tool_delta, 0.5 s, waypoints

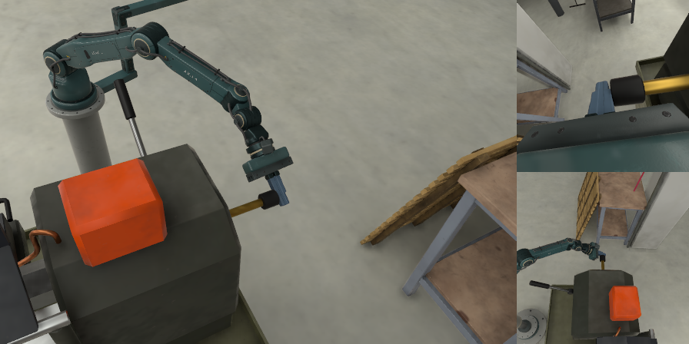R 119 817 668, 44 59 -68, -86 3 -52, 0. Camera 1808, 5 73 68, 100 -7 0

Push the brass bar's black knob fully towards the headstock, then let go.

R500537498499500501500
